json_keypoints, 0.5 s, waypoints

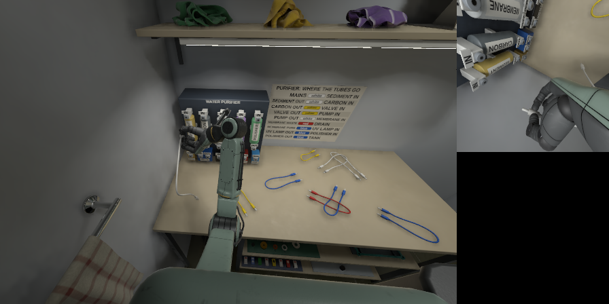R 279 -601 363, 97 -22 11, 9 -8 -99, 0, tips 21 47 127, 25 72 130, 8 54 76, -14 52 67. Base. Head -86 43. Camera 36 -83 758, 5 -73 -68, -100 -7 0
{"arm": {"points": [162.7, -574.0, 350.1, 278.0, -599.9, 373.3, 279.9, -601.6, 353.5], "thumb": [21.1, 46.8, 127.3], "index": [25.3, 72.4, 130.0], "middle": [8.2, 53.7, 75.6], "ring": [-13.6, 51.6, 66.9]}, "base": [0.0, 0.0, 0.000], "head": [-1.498, 0.749]}

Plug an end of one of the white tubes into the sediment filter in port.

{"arm": {"points": [162.7, -575.0, 348.5, 278.1, -600.2, 371.9, 280.1, -601.7, 352.0], "thumb": [24.0, 57.1, 121.9], "index": [26.6, 61.3, 124.7], "middle": [8.2, 53.8, 75.5], "ring": [-13.5, 51.7, 66.8]}, "base": [0.2, 0.0, 0.000], "head": [-1.497, 0.749]}
